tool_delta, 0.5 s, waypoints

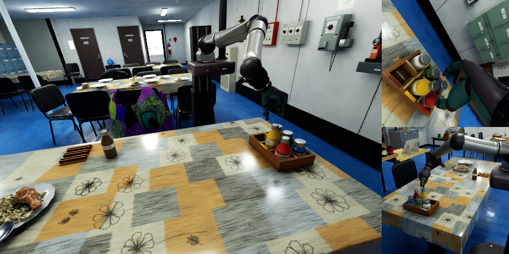R 342 302 682, 11 96 -26, 92 0 39, 60, tips 15 9 124, 24 84 126, 7 84 126, -10 41 62, -21 39 56. Base. Camera 1256, -3 44 90, 100 6 0

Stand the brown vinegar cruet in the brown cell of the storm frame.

R568323415517497548500t499500500i500501500m500500500r500499504l500500504 B500500500
